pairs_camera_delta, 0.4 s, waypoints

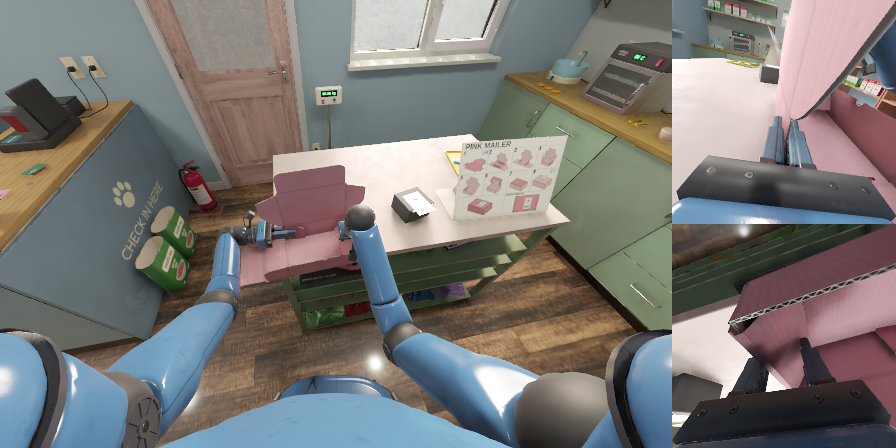R 50 45 800, -6 27 96, -100 6 -8, 45. L -162 28 828, 99 -8 14, 15 75 -64, 9. Base. Head 0 50. Camera 1558, 0 -64 -77

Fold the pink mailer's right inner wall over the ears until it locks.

R: position x=+0 y=+0 z=+1 rotation rx=+0.0 ry=+0.0 rz=-0.2 grip=+2 | L: position x=+0 y=+0 z=+0 rotation rx=+0.2 ry=+0.3 rz=+0.8 grip=-3 | base forward=+1 left=+0 turn_left=+0.0 | head pan=+0.1 tilt=+0.0
